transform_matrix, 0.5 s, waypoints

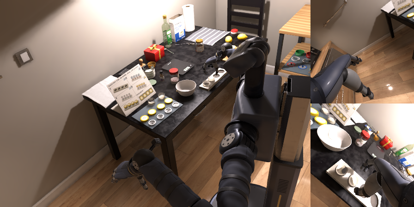R 377 -680 835, 0 0 -100, 99 -16 0, 60, tips 15 9 124, 23 84 125, 6 84 125, -10 41 66, -22 39 60. L 431 399 1029, 0 0 -100, -99 17 0, 96, tips 15 12 123, 21 -106 124, 4 -106 125, -13 -107 122, -28 -104 102. Base. Camera -2 895 1875, 38 -69 -61, -92 -37 -15
right matrix: 0.158 0.987 -0.001 0.377 0.987 -0.158 -0.002 -0.680 -0.002 -0.001 -1.000 0.835; gripper: 0.060; thumb: 0.015 0.009 0.124; index: 0.023 0.084 0.125; middle: 0.006 0.084 0.125; ring: -0.010 0.041 0.066; little: -0.022 0.039 0.060
left matrix: -0.170 -0.985 0.001 0.431 -0.985 0.170 -0.001 0.399 0.000 -0.001 -1.000 1.029; gripper: 0.096; thumb: 0.015 0.012 0.123; index: 0.021 -0.106 0.124; middle: 0.004 -0.106 0.125; ring: -0.013 -0.107 0.122; little: -0.028 -0.104 0.102
base: 0.000 0.000 0.000

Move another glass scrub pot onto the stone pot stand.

right matrix: 0.094 0.996 -0.001 0.508 0.996 -0.094 0.000 -0.555 0.000 -0.001 -1.000 0.858; middle: 0.006 0.084 0.126; little: -0.021 0.039 0.059
left matrix: -0.170 -0.985 0.001 0.431 -0.985 0.170 -0.001 0.399 0.001 -0.001 -1.000 1.028
